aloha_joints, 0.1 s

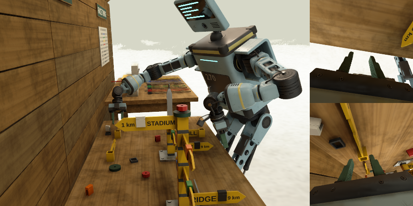R joints 92 44 -86 55 120 -54 -75, 635 -314 83, 22 56 -80, -93 37 0, 44. L joints 87 72 -86 123 77 -89 27, 325 365 112, -24 11 -96, -43 -90 0, 44. Torso joints 410. Base. Camera 1103 1367 610, -39 -89 -23, -91 41 -4
[1.519, 1.263, -1.497, 2.148, 1.336, -1.553, 0.466, 0.40, 1.609, 0.761, -1.493, 0.956, 2.103, -0.949, -1.302, 0.40, 0.410, 0.000, 0.000, 0.000]

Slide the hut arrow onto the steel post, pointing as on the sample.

[1.519, 1.263, -1.497, 2.147, 1.336, -1.553, 0.465, 0.40, 1.590, 0.736, -1.485, 0.923, 2.103, -0.942, -1.320, 0.31, 0.410, 0.000, 0.000, 0.000]
